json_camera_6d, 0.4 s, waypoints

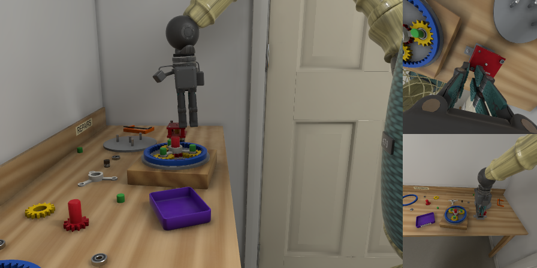R -37 -39 949, 5 97 26, -8 -25 96, 14. Camera 295, 0 -97 -25
{"arm": {"position": [-0.037, -0.039, 0.949], "rotation": [-0.996, 0.070, -0.060, -0.076, -0.251, 0.965], "gripper": 0.014}}

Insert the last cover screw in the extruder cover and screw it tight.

{"arm": {"position": [-0.041, -0.041, 0.959], "rotation": [-0.671, 0.234, -0.703, -0.740, -0.168, 0.651], "gripper": 0.014}}
